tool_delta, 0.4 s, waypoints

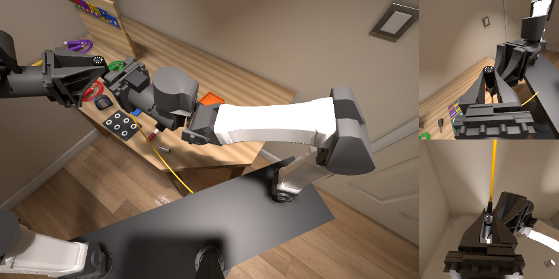R -228 286 311, -83 -21 51, -53 2 -85, 17. L -224 229 303, 91 25 34, 30 17 -94, 22. Camera 689, 0 87 49, 100 0 0

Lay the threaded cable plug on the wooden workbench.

R512505497566504499497 L501502501499500500490
